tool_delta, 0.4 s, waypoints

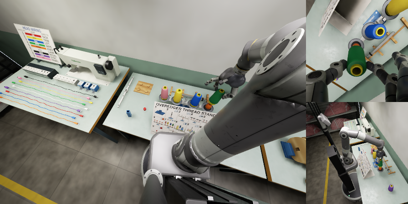R 431 525 389, 5 100 1, -38 1 92, 44, tips 0 -36 176, 30 95 176, 0 31 178, -30 103 173. Base. Camera 1567, 0 86 51, 100 0 0

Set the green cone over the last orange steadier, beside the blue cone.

R501499552500500500485t500513497i500500500m500482495r500500500 B500500500
